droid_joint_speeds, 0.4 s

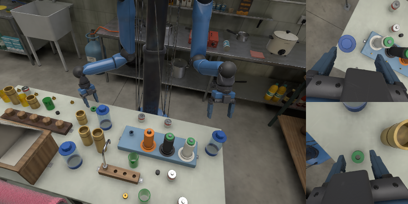R joints 69 -8 96 17 -93 -108, 243 -452 76, 24 19 -95, 64 -77 0, 60. L joints 3 14 108 2 -97 -5, 584 235 294, 42 -2 -91, -4 -100 0, 94. Torso joints 841. Base. Camera 1099 -192 925, -70 12 -70, 12 99 6

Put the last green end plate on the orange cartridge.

[0.05, 0.01, -0.08, 0.00, 0.06, -0.06, 0.37, 0.00, 0.00, 0.00, 0.00, 0.00, 0.00, 0.00, 0.000, 0.000, 0.000, 0.000]
